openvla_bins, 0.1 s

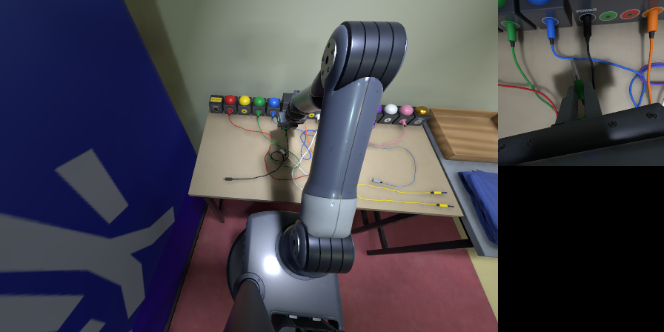R 165 -181 845, -7 15 99, 99 -14 9, 12. Base. Head 5 62. Camera 729, 0 -47 -88

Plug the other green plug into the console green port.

136 122 139 128 132 140 0 128 128 128 128 128
